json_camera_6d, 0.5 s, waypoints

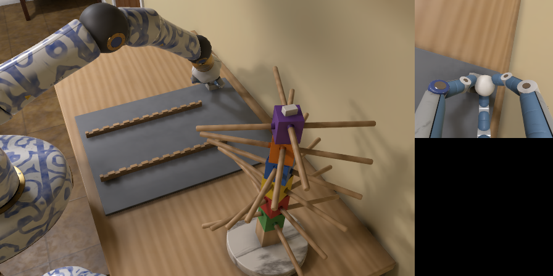R 14 -194 1316, 16 16 97, 94 -33 -10, 27, tips 0 -21 146, 20 11 146, -18 10 146. Base. Camera 807, 0 -73 -68
{"arm": {"position": [0.014, -0.194, 1.316], "rotation": [-0.302, -0.932, 0.201, 0.940, -0.326, -0.099], "gripper": 0.027, "thumb": [0.000, -0.021, 0.146], "index": [0.020, 0.011, 0.146], "middle": [-0.018, 0.010, 0.146]}, "base": [0.000, 0.000, 0.000]}

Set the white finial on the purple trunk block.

{"arm": {"position": [0.015, -0.212, 1.292], "rotation": [-0.302, -0.932, 0.201, 0.940, -0.326, -0.099], "gripper": 0.013, "thumb": [0.000, -0.015, 0.143], "index": [0.011, 0.006, 0.142], "middle": [-0.009, 0.005, 0.142]}, "base": [0.000, 0.000, 0.000]}
